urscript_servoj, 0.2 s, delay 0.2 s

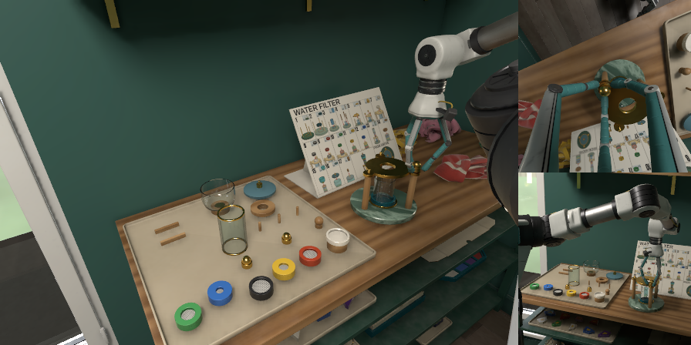R joints 59 139 -94 96 -66 63 134, 37 -706 156, 0 1 -100, 100 -7 0, 27, tips 0 -19 199, 17 11 199, -18 10 200. Torso joints 389. Base. Camera 197 157 575, 28 -84 -47, -95 -29 -6
servoj([1.0274, 2.4197, -1.6390, 1.6738, -1.1587, 1.1053, 2.3472])
rq_move(216)
set_thumb([0.000, -0.019, 0.199])
set_index([0.017, 0.011, 0.199])
set_middle([-0.018, 0.010, 0.200])
set_torso([0.389])
set_base([0.000, 0.000, 0.0000])

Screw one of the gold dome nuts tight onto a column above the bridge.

servoj([1.1537, 2.4171, -1.6261, 1.6675, -1.2675, 1.1995, 1.4250])
rq_move(204)
set_thumb([0.000, -0.024, 0.200])
set_index([0.020, 0.012, 0.199])
set_middle([-0.020, 0.012, 0.200])
